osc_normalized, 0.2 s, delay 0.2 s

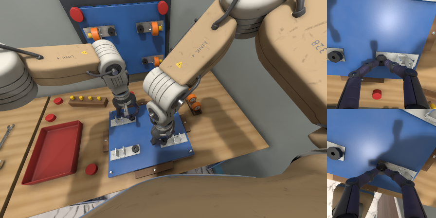R 271 -63 65, 0 0 -100, 30 -95 0, 13, tips 0 -15 146, 0 14 147. L 430 60 65, 1 0 -100, -12 99 0, 12, tips 0 15 146, 0 -14 147. Base. Camera 92 -17 550, 56 -14 -81, -25 -97 0

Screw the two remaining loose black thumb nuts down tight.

[0.001, 0.003, 0.000, 0.001, 0.001, 0.712, 0.79, 0.000, 0.000, 0.000, 0.000, 0.000, 0.000, -0.001, -0.002, -0.001, 0.001, 0.002, 0.712, 0.81, 0.000, 0.000, 0.000, 0.000, 0.000, 0.000, 0.000, 0.000, 0.000]
